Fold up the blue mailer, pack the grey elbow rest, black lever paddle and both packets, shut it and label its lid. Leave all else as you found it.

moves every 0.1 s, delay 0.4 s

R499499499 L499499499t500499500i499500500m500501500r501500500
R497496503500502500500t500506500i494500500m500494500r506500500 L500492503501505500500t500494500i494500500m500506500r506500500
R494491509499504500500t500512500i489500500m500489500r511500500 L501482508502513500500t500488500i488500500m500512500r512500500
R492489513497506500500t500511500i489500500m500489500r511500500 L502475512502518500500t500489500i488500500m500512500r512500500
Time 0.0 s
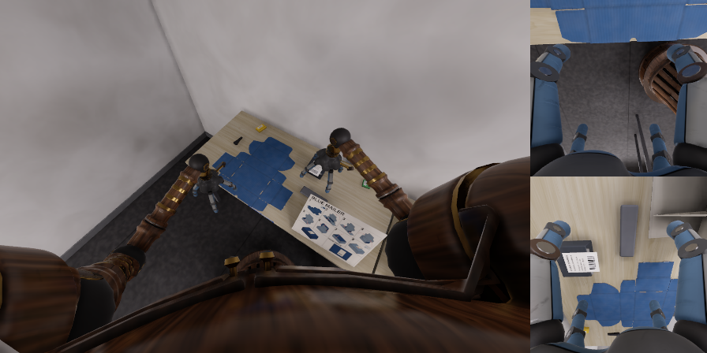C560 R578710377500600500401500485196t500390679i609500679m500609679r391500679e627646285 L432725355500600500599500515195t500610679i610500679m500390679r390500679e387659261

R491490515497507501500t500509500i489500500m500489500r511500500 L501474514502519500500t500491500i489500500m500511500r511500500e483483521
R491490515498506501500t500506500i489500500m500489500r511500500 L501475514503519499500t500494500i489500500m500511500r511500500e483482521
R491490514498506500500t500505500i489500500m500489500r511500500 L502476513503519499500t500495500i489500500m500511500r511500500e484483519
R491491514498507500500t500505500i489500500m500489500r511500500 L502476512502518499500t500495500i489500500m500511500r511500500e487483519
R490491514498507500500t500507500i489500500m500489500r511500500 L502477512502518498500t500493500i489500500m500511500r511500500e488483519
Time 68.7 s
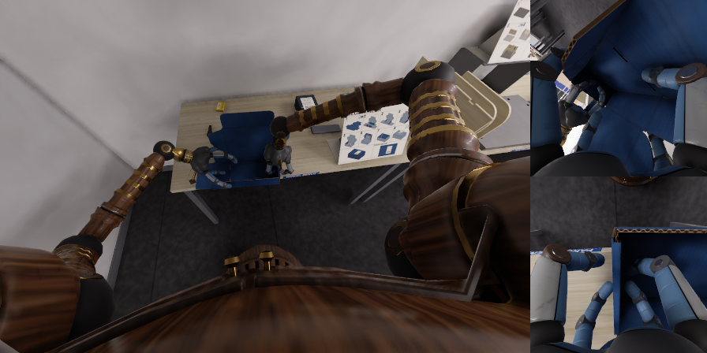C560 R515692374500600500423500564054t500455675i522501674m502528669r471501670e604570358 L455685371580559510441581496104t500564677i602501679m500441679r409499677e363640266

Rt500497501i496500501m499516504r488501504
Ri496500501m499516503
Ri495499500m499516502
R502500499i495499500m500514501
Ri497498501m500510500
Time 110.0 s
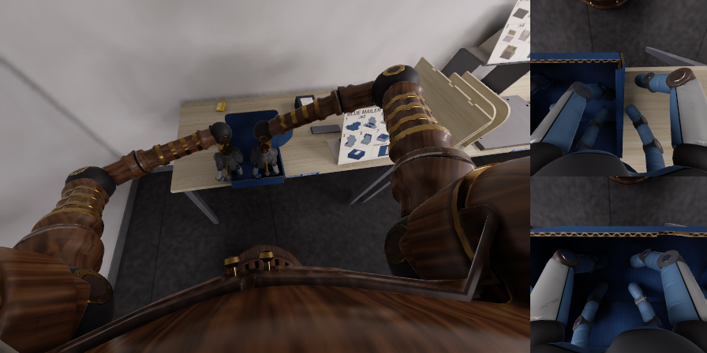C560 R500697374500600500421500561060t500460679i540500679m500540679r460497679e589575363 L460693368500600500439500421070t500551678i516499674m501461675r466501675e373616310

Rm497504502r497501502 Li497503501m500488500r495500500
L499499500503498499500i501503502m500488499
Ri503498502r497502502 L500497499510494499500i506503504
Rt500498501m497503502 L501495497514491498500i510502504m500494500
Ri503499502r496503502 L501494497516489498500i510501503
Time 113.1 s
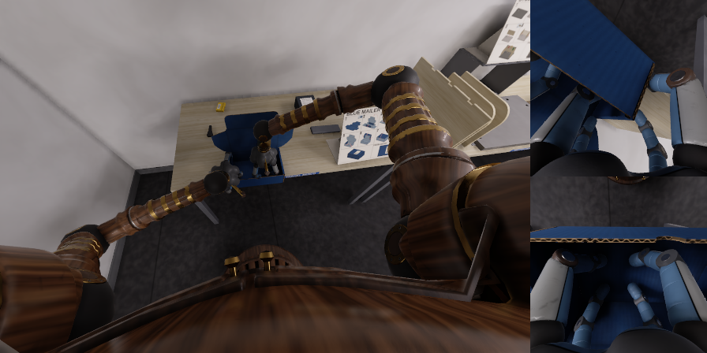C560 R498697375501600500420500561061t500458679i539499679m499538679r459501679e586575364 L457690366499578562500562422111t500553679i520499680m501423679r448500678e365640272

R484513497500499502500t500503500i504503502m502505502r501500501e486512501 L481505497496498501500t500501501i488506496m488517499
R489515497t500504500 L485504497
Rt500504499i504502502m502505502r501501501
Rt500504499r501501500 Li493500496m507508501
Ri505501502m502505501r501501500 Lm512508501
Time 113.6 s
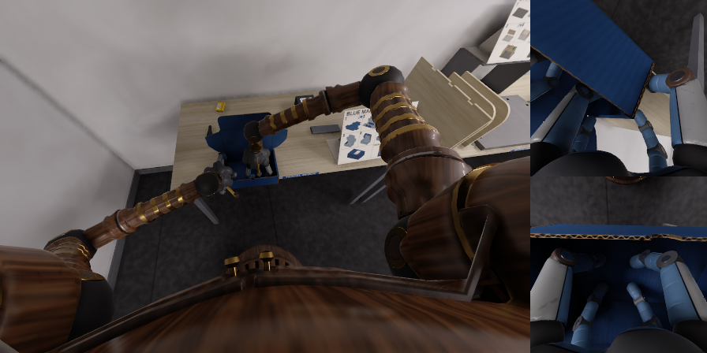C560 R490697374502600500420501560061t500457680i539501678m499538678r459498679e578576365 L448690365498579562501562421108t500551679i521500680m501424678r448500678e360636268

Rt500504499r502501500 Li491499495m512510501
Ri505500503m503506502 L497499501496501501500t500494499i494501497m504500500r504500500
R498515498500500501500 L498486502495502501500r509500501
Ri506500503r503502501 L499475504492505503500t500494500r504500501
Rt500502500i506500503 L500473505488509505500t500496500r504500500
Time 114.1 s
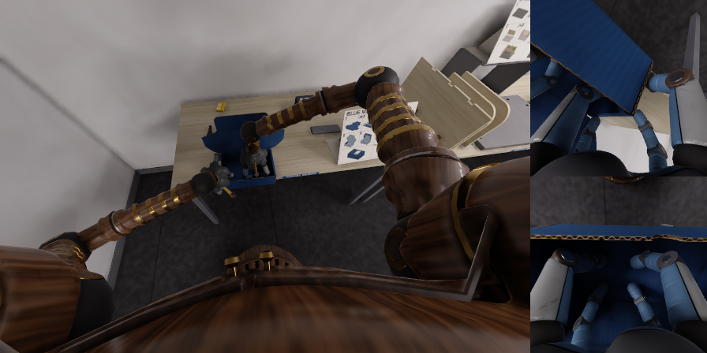C560 R488697374501600500420500560061t500459679i539502678m499539678r459499679e578577366 L446690364497579561502561421105t500552679i524499682m497427679r448500678e359636267

Rr503504501 L501476506486511506500t500499500i489499495m500505500r503500499
Ri507501503r503504501 L500478505486512507500t500494497i481499490m500514499r511500496e497469542
L499479503485513507500t500489495i474499486m500522497r518500493e497467539
Rm501506503r504505501 L499480501485513506500t500488496i477500488m500521497r518500494e499469534
Rt500500501 L498481500486513504500t500504503i534500505m500506502r493500504e499472527
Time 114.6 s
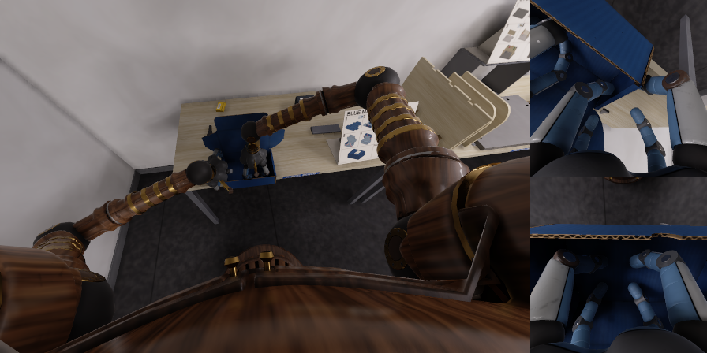C560 R488697374500600501420500560058t500462678i539500678m500539678r459498679e578577365 L446682365498585553495553415098t500545679i525501682m500427679r454500679e358630275

Ri508501504r504506501 L494482500487513502500m500510502r487500506e495475518
Rt500499501 L490484499490513497500i537500508e488482500
Rr504506500 L483489499494511489500i516500502
Rt500498500i508500503m500506502r504507500 L478494498497509484500
L477496498498508483500
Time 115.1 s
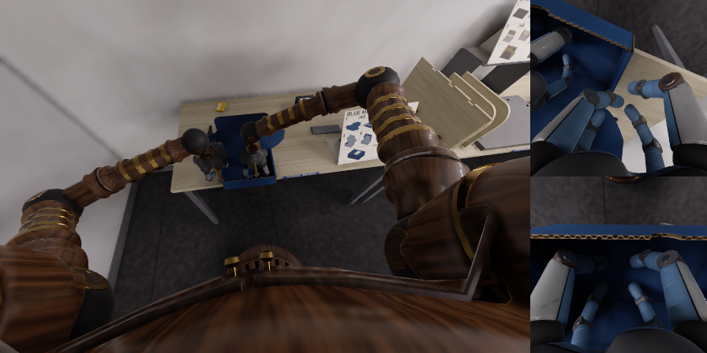C560 R488697373501600501420500560058t500462679i539500678m501540679r459498679e578577365 L445670365499596527467526409070t500538677i517500675m500448678r466500676e356612295

Rt500497500 L478496499498508483500
Ri509501504m500507503 L478495500498508482500
Rt500497501m500507503r499503501 L478495499499508482500
Ri510501504 L478496500499508483500
R501514497r497501501 L478497503499507483500
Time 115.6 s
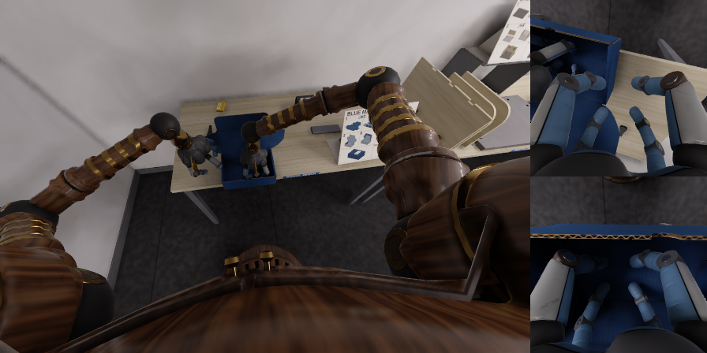C560 R488697374500600501420500560058t500462678i539500678m501539678r462501679e579577365 L437665364522596518456526414067t500543679i543500679m500457678r457500679e348612280

Rt500497502r496500502 L478498509499506482500
Ri511502505m500508504r495499502 L478499516500504482500
L478500523502502482500e510513506
Rt500497502i512502505m500509504r494498502 L479501530502501482500e512510516
Rr493497502 L480501538502500483500e514507527
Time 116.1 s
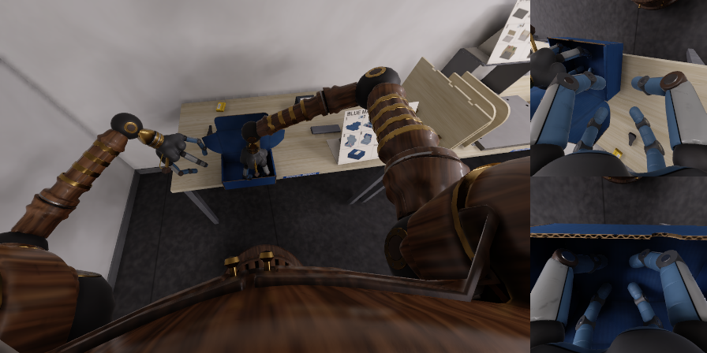C560 R488697374500600500420500560058t500461678i538499678m500539678r464503678e579577365 L426663364554583510455539420067t500543679i543500679m500457678r457500679e346619263

Rr493497502 L484502545502499487500e514501538
Rt500496502i513502504r493497502 L489503550501499493500e514492547
Rm500510503r493497502 L501503549501499498500e515488549
Ri514502504r493497502 L518505543e517490543
Ri514503504r493497502 L534507532e518497533
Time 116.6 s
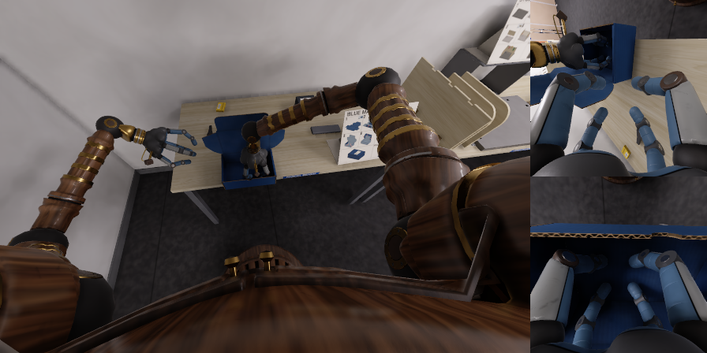C560 R488698374500600500419500559058t500461678i538499679m500539679r463503678e579577365 L414662378580559508467555423067t500543679i543500679m500457678r457500679e352625269

Rm500511503r493497502 L546508519e516504520
Ri515503504r493497502 L543507509
Rm501511504 L524503502
Rt500495502r493496502 L507500500
Ri515502504
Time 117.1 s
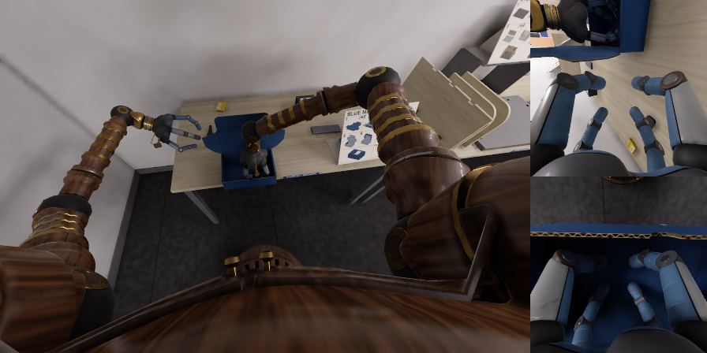C560 R488697373500600500419500559058t500461679i538499678m500539678r461501678e579577365 L421664403584553509472558423067t500543679i543500679m500457678r457500679e362622293

Rm501511504 L501500499500500500500
Ri513502504r495498502
Rt500495502
Ri511502504r496499502
Ri510502504r497500502
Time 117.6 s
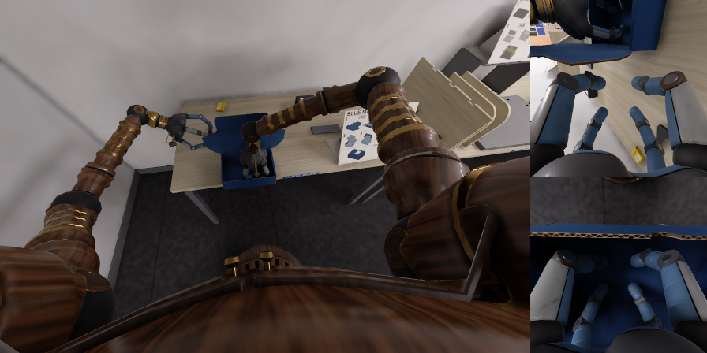C560 R488697373500600500419500559059t500461679i541500679m500539679r459499679e579577365 L429666404584554510472558423067t500543679i543500679m500457678r457500679e364623294

Ri509502504 L501500500
Ri508502504
Rr498501502
Rt500496502i507502504m501508503 L503498492
L507497480501500500500
Ri506502504r499502502 L509496472502500500500e492512474
Ri505502503m501506502 L509495470e492511473
L511496471e495511476
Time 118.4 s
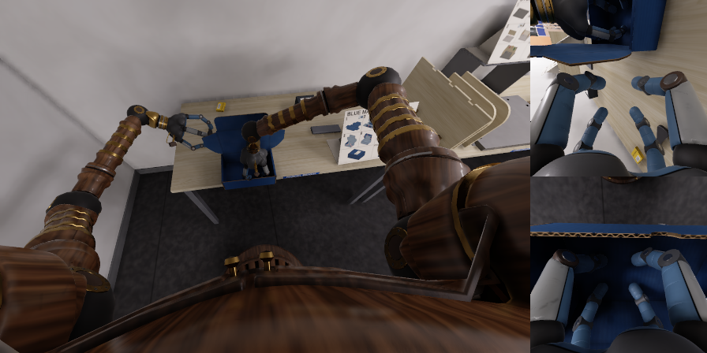C560 R488697373499600500420499559062t500460679i543500679m500542680r459498679e579577365 L430665403584554510472558423067t500543679i543500679m500457678r457500679e363624292

Ri505502503r500503501 L514498473501501499500i501501500e498511478
Rt500497501i504502503m501504502 L520499480
Rm501503501r501503501 L527500490500501500500i506503501
L531500498i507502502
Rt500497500i503502502m501502501r502504500 L534501503i510500503
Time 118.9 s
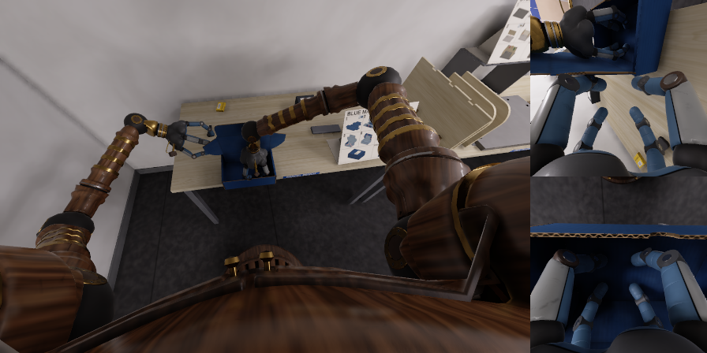C560 R488697373499600500420499560063t500460679i542500680m500543680r458499680e580577365 L435663388584553512473560425067t500543679i539498678m500457678r457500679e360630277

L529502504i513499505e506501511
Rt500498500i502502502m502501501 Li511497503
Rt500499500m502500500r503504500
Rr503505500 Li504496501
Rt500500501i501502501m501499500r504505500 Li501497501
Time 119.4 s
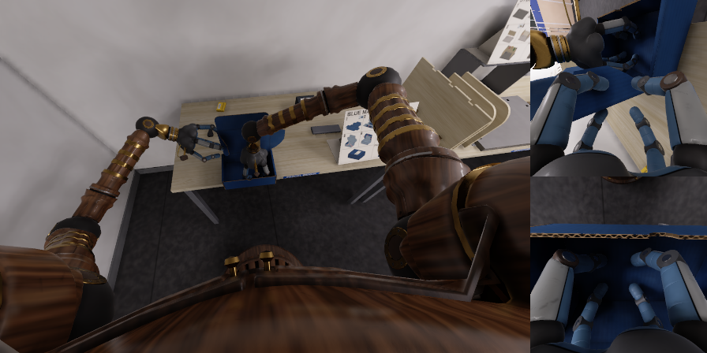C560 R488697373499600500420499560065t500459679i542500680m500543680r458499679e579577365 L449663386584553510472560425067t500543679i543503679m500457678r457500679e363633279

Rt500501500i500502501m501498500 Lt500499499i501497500r501500499
L504500501t500493500i492499500m500505501r507500500
Rt500501500i500502501m502497500 L507500502t500488500i486499499m500511501r512500500
Ri499502501m502496500 L508500502t500488500i485500499m500512500r512500500
Rt500502500r501502500 L508500503t500487500i485499499m500513500r513500500
